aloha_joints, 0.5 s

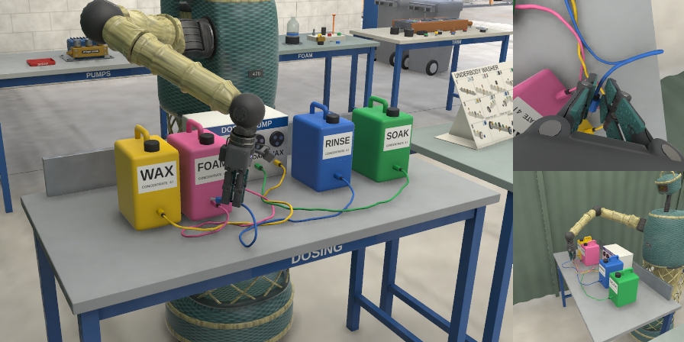R joints 114 50 48 91 103 76 -13, 777 -415 106, -10 -11 -99, 72 -69 0, 16. Torso joints 694. Base. Camera 2030 -1114 719, -80 49 -35, 52 85 1
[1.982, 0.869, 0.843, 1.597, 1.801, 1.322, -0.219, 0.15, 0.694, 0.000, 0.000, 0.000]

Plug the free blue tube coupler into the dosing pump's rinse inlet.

[2.001, 0.786, 0.844, 1.750, 1.864, 1.274, 0.295, 0.00, 0.694, 0.000, 0.000, 0.000]
